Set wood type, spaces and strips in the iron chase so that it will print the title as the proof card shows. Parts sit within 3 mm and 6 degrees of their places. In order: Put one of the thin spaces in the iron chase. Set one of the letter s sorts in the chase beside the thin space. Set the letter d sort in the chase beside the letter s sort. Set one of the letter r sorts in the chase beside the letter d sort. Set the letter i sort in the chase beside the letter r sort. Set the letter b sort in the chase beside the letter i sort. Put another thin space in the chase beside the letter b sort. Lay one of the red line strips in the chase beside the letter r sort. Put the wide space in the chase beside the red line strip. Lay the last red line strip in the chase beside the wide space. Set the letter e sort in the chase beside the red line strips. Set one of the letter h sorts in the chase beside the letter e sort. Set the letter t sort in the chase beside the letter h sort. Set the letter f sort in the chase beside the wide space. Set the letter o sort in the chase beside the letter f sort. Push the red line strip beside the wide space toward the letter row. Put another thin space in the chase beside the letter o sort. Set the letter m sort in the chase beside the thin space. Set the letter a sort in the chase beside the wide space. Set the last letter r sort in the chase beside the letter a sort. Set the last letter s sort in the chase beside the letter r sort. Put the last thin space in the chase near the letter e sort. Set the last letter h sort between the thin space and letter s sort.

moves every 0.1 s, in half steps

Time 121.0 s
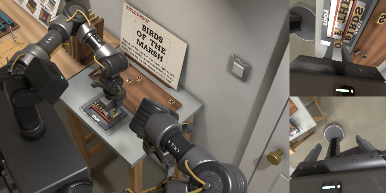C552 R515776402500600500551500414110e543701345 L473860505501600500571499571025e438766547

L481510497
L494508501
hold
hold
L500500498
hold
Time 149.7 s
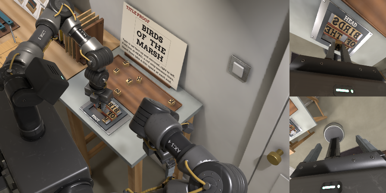C552 R515776402500600500551500414110e543701345 L459861512500600500584500446019e424763552

L494512477500548500500
L496512491500522500500
L500506498500508500500
hold
L500500500
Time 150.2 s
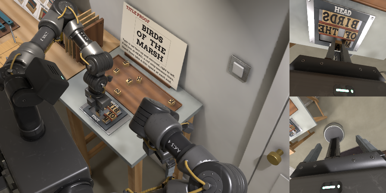C552 R515776402500600500551500414110e543701345 L458863509500600500570500428019e426764552

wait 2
L500502500
L500508500
L500512500
L500512498
L500512498
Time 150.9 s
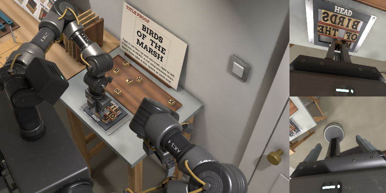C552 R515776402500600500551500414110e543701345 L458865509500600500570500429019e426766551

L500512498
L502510502
L505506505
L505504505
L502506502
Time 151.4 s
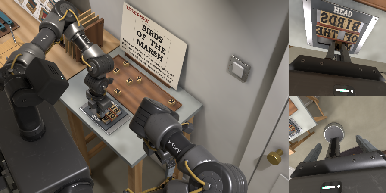C552 R515776402500600500551500414110e543701345 L459867510500600500570500429019e426767551

L500508500
L500510500
L498512500
L498512498
L498510498
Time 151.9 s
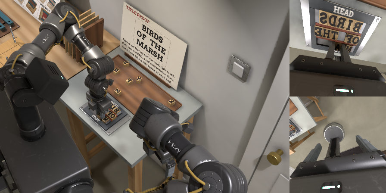C552 R515776402500600500551500414110e543701345 L458870510500600500570500428019e426769551

L500504498
L500500500
hold
hold
hold
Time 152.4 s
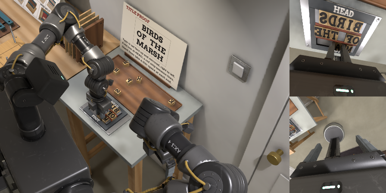C552 R515776402500600500551500414110e543701345 L458870510500600500570500428019e426769551

hold
hold
L500500498500502500510
L500500498500502500504
L500498500
L502496500
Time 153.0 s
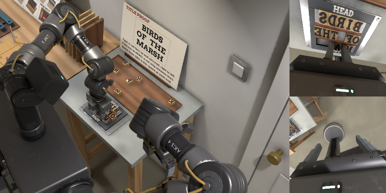C552 R515776402500600500551500414110e543701345 L458870509500600500569500428023e426769551

L502488500
L500472500500498500500
L502460510500490500500
L509462527500472500500
L517472550500446500504
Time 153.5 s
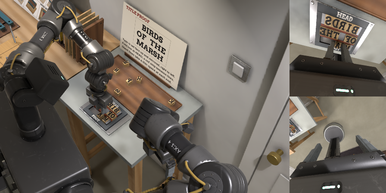C552 R515776402500600500551500414110e543701345 L460863513500600500578500437023e424765552

L524486575500420500500
L531494594500400500500
L533500602500392500500e480492504
L533500604500392500500
L535500601500392500500
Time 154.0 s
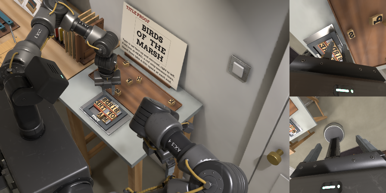C552 R515775402500600500551500414110e543701346 L467861533500600500600500509027e418762554

L532502600500392500500
L534500600502392500500
L533500602502392500500
L535500601502392500500e531506492
L533498602500392500500
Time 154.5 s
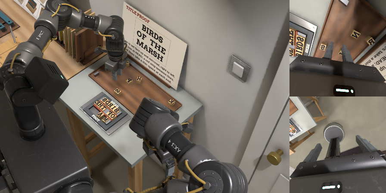C552 R515776402500600500551500414110e543701346 L475862558500600500552500585027e421765553

L535498601500392500500
L534498598502394500500
L530502588502404502500
L524504579502414502500e591520463
L519508562502436500500e584520460
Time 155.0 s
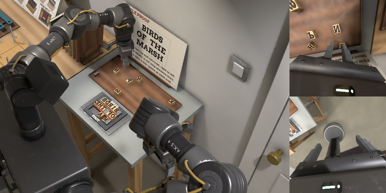C552 R515776402500600500551500414110e543701345 L483862583500600499463501593027e438770547

L515510540502458500500e570524461
L507510519502480500500e544524472
L503506508e518514489
Le504506497
hold
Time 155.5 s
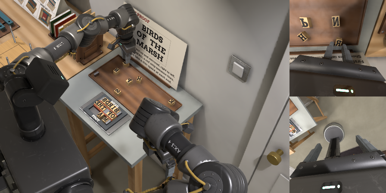C552 R515776402500600500551500414110e543701345 L484864587500600500451500587027e448774541

hold
hold
L500510502e509508494
L498520502e516518489
L498530502e521528482
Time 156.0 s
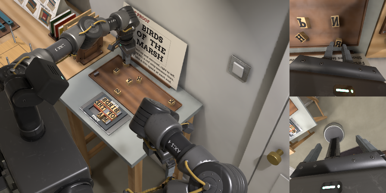C552 R515776402500600500551500414110e543701345 L484866587500600500452500587027e450776540

L500534500e520534478
L500530500e517530481
L500518500e508516490
Le504506497
hold
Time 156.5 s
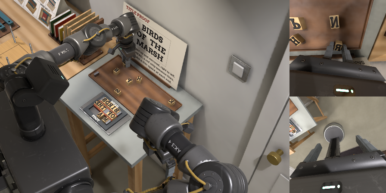C552 R515776402500600500551500414110e543701345 L484871587500600500452500587027e453781536

hold
L500498500500500500473
hold
L500500500
hold
hold
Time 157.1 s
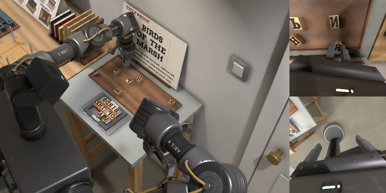C552 R515776402500600500551500414110e543701345 L484871587500600500452500587019e453781536

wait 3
L500496500
L500490500
L500476500
L498462498e478464526
L494454489498510502500e449444542
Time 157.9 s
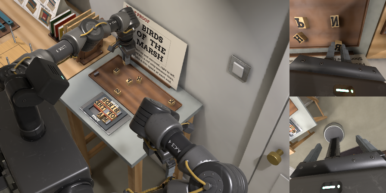C552 R515776402500600500551500414110e543701345 L484866587500600500452500588019e451778538

L490454477498526500500e426438552
L480470457500550500500
L473482440500568498500
L466496423498584500500
L464498411498598500500
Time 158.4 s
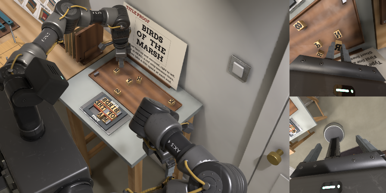C552 R515776402500600500551500414110e543701345 L479860576500600501493499600019e430766550

L458502402498610500500
L457500398498614500500
L455500398498616500500
L456500400498614502500
L456502400498614502500
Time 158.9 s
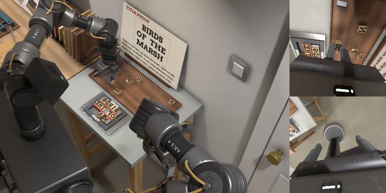C552 R515776402500600500551500414110e543701345 L468860550500600501584500555019e415762554

L458502400498612502500e484488503
L457502398498614500500
L458500400498614500500
L456500400498612500500
L456502404500608500500
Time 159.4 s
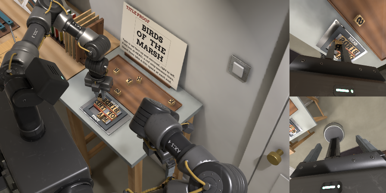C552 R515776402500600500551500414110e543701345 L458861528500600500596500471019e413761555

L463504417500594500500e520508496
L476510443498564500500e520506496
L486512470498536502500
L496510489
L498506498500504500500
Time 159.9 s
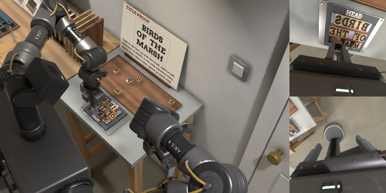C552 R515776402500600500551500414110e543701345 L452863515499600500569500428019e417763554

L500502500
hold
hold
hold
L500500500
L500504500
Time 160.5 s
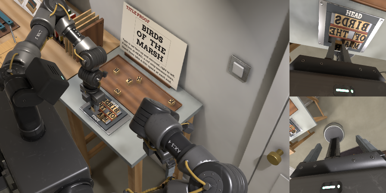C552 R515776402500600500551500414110e543701345 L452863515500600500569500428019e417763554

L498510500
L498512500
L500512500
L500512500
L500512500
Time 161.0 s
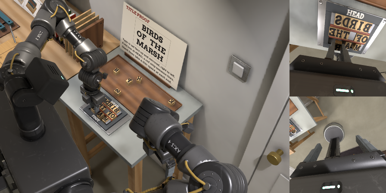C552 R515776402500600500551500414110e543701345 L452866515500600500569500428019e417765554

L503508504
L507506505
L505504503
L502506500
L502510500
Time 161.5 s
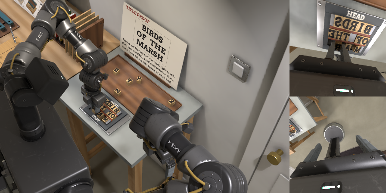C552 R515776402500600500551500414110e543701345 L453868515500600500569500428019e417766553

L500512500
L500512500
L498510500
L502506498
L503502495
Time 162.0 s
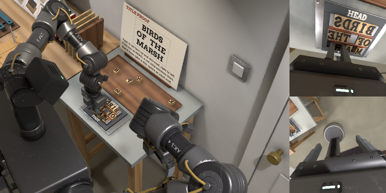C552 R515776402500600500551500414110e543701345 L453870515500600500569500428019e417768553

L506500491
L508500490
L508500490
L508500490
L507500493
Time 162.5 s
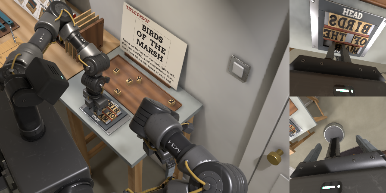C552 R515776402500600500551500414110e543701345 L455870513500600500569500428019e421769553

hold
L502500498
hold
hold
hold
L500500500500500500510
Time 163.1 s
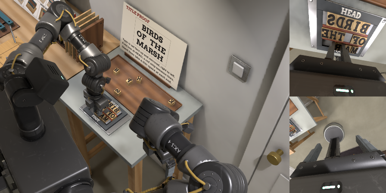C552 R515776402500600500551500414110e543701345 L455870513500600500569500428019e422769552

L500500500500500500504
hold
L500498500
L500490500
L500474502
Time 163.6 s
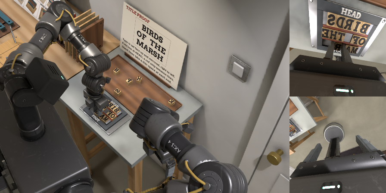C552 R515776402500600500551500414110e543701345 L455870513500600500569500428023e421768552

L503462504500494500500
L508460513500480500500
L517468525500460500504
L531482545500432500500e492478503
L541492560500410500500e500484500
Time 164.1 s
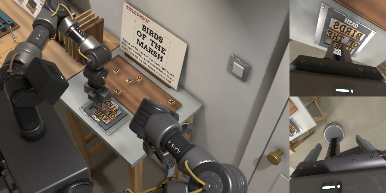C552 R515776402500600500551500414110e543701345 L458862517500600500585500448024e419763553

L545500567500398500500
L545500567500396500500
L545500569500394500500
L545500567500396500500
L542500566502400500500e522504496
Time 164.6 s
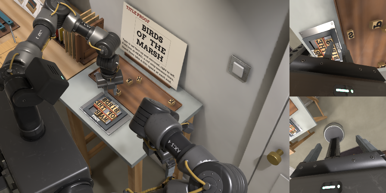C552 R515776402500600500551500414110e543701345 L470862534500600499594500533027e420763553

L539502556502412500500
L528508540502438500500
L514512522500464500500
L504512509
L503506504500496500500
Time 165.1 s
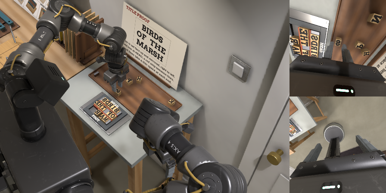C552 R515776402500600500551500414110e542701345 L476864543500600500568500573027e423765552

hold
hold
L500508498
L500518500
L498530500
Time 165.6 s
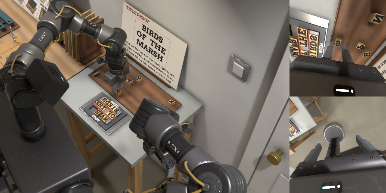C552 R515776402500600500551500414110e542701345 L476865543500600500568500573027e424766552

L500534500
L500528500
L500516500
L500506500
hold
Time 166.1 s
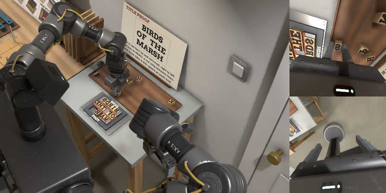C552 R515776402500600500551500414110e542701345 L476871543500600500568500573027e425769551

hold
L500500500500500500473
hold
hold
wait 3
L500496500
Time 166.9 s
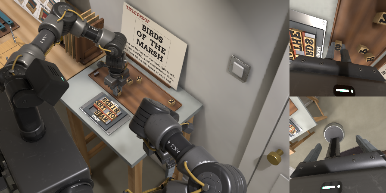C552 R515776402500600500551500414110e542701345 L476871543500600500568500573019e425769551

L500490500
L500474500
L498460498500502500500
L493454495500510500500
L485458486500524500500
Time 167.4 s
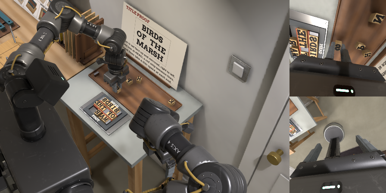C552 R515776402500600500551500414110e542701345 L475865543500600500570500571019e423766552

L470470471500552500500e477474506
L453486456500580500500e473476507
L443496445500600500500
L437502442500608500500
L437498442500610500500
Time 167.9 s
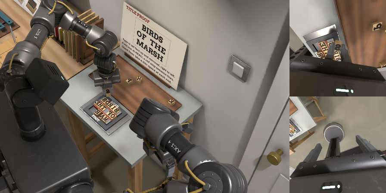C552 R515776402500600500551500414110e543701345 L464861532500600501599499512019e416761554

L436500440500608502500
L439502442500606502500e480500504
L444504447498598502500e486498502
L458508461498572500500e488506500
L475512476498544500500
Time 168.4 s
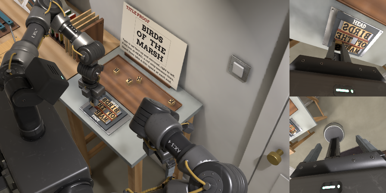C552 R515775402500600500551500414110e543701345 L451861520500600500579500438019e411761555

L488512488500520500500
hold
L500502500
hold
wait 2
L500502500
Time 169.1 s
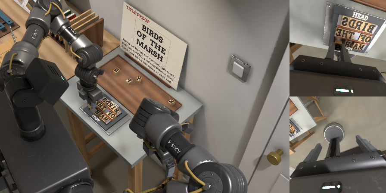C552 R515776402500600500551500414110e543701345 L449863518500600500570500428019e411763555

L500508500
L500512500
L500512500
L500512500
L500512500
